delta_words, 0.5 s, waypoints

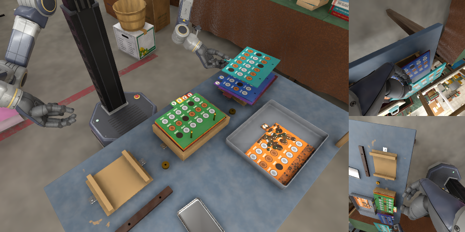R -329 514 415, 96 20 20, -20 98 -4, 19, tips 15 30 124, 24 64 125, 6 64 125, -10 40 66, -22 40 59. L 222 608 795, 87 -18 -47, -18 -98 4, 0, tips 15 -41 124, 22 -54 125, 6 -54 124, -10 -42 57, -22 -42 51. Base. Camera 727, -2 79 62, 100 2 0

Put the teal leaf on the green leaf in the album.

R right 0 open 1t500500500i500501500m500500499r500500500l500500500 L left 70 up 2 near 59 cw 2t507455469i496523487m499522487r499499499l500500500 B500500500
